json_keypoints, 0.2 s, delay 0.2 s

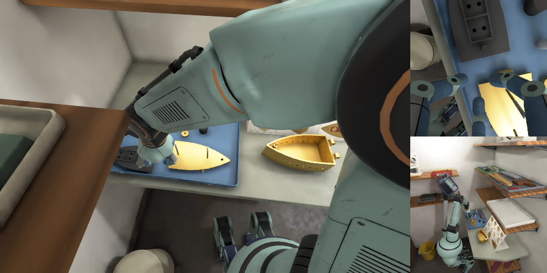R 293 322 85, 10 15 -98, 54 -84 -7, 34, tips 0 -25 147, 22 12 147, -21 12 147. Base. Head -7 59. Camera 48 202 597, 51 -6 -86, -11 -99 0
{"arm": {"points": [280.4, 303.2, 202.9, 278.1, 343.9, 86.9, 307.3, 299.2, 83.0], "thumb": [0.0, -24.9, 146.8], "index": [21.7, 12.3, 146.7], "middle": [-21.3, 12.3, 146.6]}, "base": [0.0, 0.0, 0.000], "head": [-0.114, 1.029]}

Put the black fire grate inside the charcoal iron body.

{"arm": {"points": [301.2, 317.0, 206.1, 313.4, 375.5, 98.7, 317.6, 324.1, 84.5], "thumb": [0.0, -24.7, 147.1], "index": [21.8, 12.5, 146.7], "middle": [-21.4, 12.3, 146.5]}}
